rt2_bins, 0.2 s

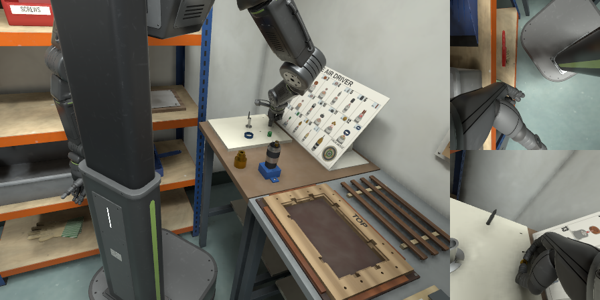R 540 -194 811, -1 0 -100, 96 29 -1, 0, tips 15 30 90, 16 49 91, 6 37 60, -8 34 53, -18 33 49. L -111 273 624, -81 -5 -58, -56 -18 81, 81, tips 13 10 103, 18 -89 104, 3 -90 105, -11 -90 102, -24 -88 86. Base. Camera -521 -512 1375, 75 37 -55, 49 -87 9

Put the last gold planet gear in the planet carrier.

0 128 128 134 128 128 128 255 128 127 128 128 129 128 128 128 126 128 128 127 129 128 127 128 128 128 128 128 128 0 128 128 128 128 128 128 128 128 128 128 128 128 128 128 128 128 128 128
